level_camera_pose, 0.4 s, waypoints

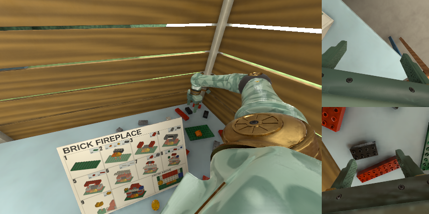R 222 501 595, -1 100 -1, 28 0 -96, 80. L -383 300 -132, -1 100 0, -66 0 -75, 110. Base. Head -48 40. Camera 1310, 0 64 77, 100 0 0
R556625399499600499528500404080 L404575217499600500434500425110 B500500500 E500500

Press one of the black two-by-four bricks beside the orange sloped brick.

R555629406499600500530500404080
